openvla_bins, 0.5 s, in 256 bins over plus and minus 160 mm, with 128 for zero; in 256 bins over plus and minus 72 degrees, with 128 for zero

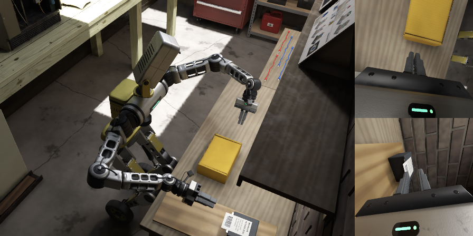R 148 358 1387, 91 40 -7, 25 -69 -68, 24. L 331 21 1717, -23 91 35, -90 -34 28, 4. Base. Camera 1347, 5 -72 -70

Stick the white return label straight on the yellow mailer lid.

128 158 130 133 132 132 56 128 128 128 128 128 128 16 128 128 128
